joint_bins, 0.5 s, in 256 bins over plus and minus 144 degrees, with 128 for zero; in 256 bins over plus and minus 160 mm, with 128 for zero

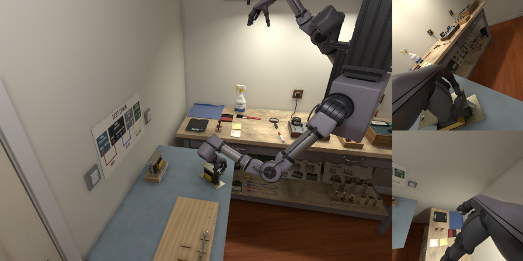R joints 137 -21 7 4 -106 21, 555 -37 1726, 0 0 -100, 100 0 0, 96, tips 15 -12 123, 26 105 124, 5 106 125, -16 106 122, -40 102 103. L joints 20 33 82 70 -104 -85, 463 395 992, 0 0 -100, 1 100 0, 0, tips 15 -35 109, 21 -53 110, 5 -44 63, -12 -43 56, -28 -40 52. Torso joints 773. Base. Camera -133 1225 1857, 59 -63 -50, -74 -67 -2

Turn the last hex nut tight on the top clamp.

128 128 127 128 128 128 255 128 128 128 128 128 128 128 128 128 128 128 128 128 128 128 119 133 137 129 144 148 4 126 139 132 129 119 133 128 128 128 128 128 128 128 127 128 128 128 128 128
